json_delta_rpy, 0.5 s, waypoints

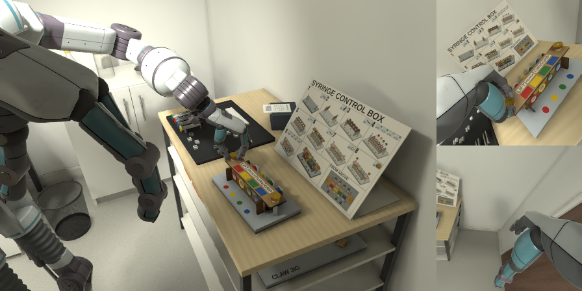R 591 -364 534, 0 0 -100, 100 0 0, 119, tips 21 -14 152, 30 130 154, 6 130 155. L 640 325 99, -1 0 -100, -97 -23 1, 17, tips 23 -39 152, 33 -76 154, 9 -76 153. Base. Camera 770 -581 729, -16 82 -54, 99 15 -7

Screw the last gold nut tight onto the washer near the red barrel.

{"right": {"position": {"x": 0.2, "y": -0.5, "z": -0.2}, "rotation": {"roll": -0.2, "pitch": 0.1, "yaw": 0.0}}, "left": {"position": {"x": 0.0, "y": 0.4, "z": 0.7}, "rotation": {"roll": -0.5, "pitch": -0.6, "yaw": -41.4}, "grip": 0.01, "thumb": {"thumb_x": 1.9, "thumb_y": -25.4, "thumb_z": -9.2}, "index": {"index_x": -1.9, "index_y": 13.4, "index_z": -4.8}, "middle": {"middle_x": -0.2, "middle_y": 14.2, "middle_z": -6.1}}, "base": {"forward": 0.0, "left": -0.1, "turn_left": 0.0}}
